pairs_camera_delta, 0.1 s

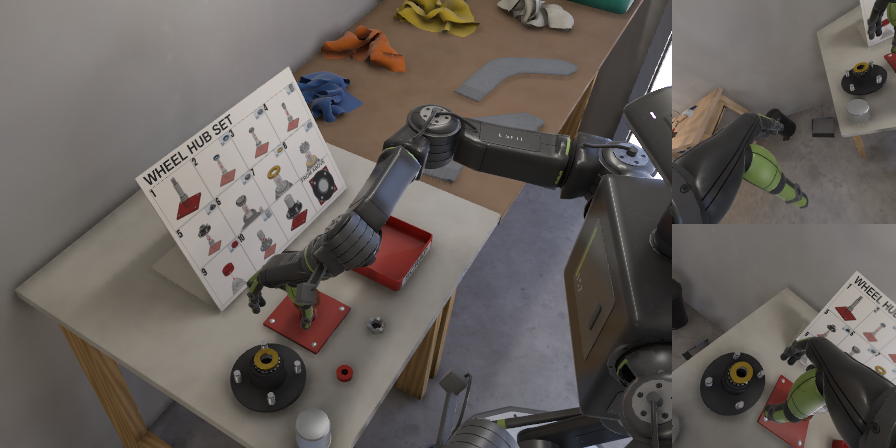R -90 147 1053, -5 76 65, -90 -31 30, 72, tips 15 3 124, 23 90 126, 6 90 125, -10 40 66, -22 40 59. L 28 332 741, 0 69 72, 99 11 -10, 96, tips 15 12 123, 21 -106 124, 4 -106 125, -13 -107 122, -28 -104 102. Base. Camera 989, 0 -69 -72

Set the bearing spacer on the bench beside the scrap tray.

R: position x=+16 y=-43 z=+8 rotation rx=-4.4 ry=-1.5 rz=+1.3 grip=-1 thumb thumb_x=+0 thumb_y=-1 thumb_z=+0 index index_x=+0 index_y=+0 index_z=+0 middle middle_x=+0 middle_y=+0 middle_z=+0 ring ring_x=+0 ring_y=+0 ring_z=+0 little little_x=+0 little_y=+0 little_z=+0 | L: position x=+0 y=+0 z=+0 | base forward=+0 left=+0 turn_left=+0.0
